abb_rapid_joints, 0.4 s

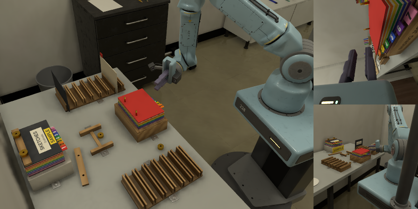R joints 43 54 -9 126 67 106 53, 471 -201 883, 85 51 -16, -10 -15 -98, 19. Torso joints 518. Base. Camera 806 508 1507, -32 -67 -67, -92 39 5
MoveAbsJ [43.1,54.3,-8.8,126.1,67.0,106.2,53.1], vmax, fine, tool0;
g_MoveTo 19.0;
Set_torso [518.4];
Set_base [0.0,0.0,0.0];

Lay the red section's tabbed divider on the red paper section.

MoveAbsJ [41.2,52.6,-11.8,109.2,49.5,100.2,55.9], vmax, fine, tool0;
Set_base [0.1,0.0,0.0];
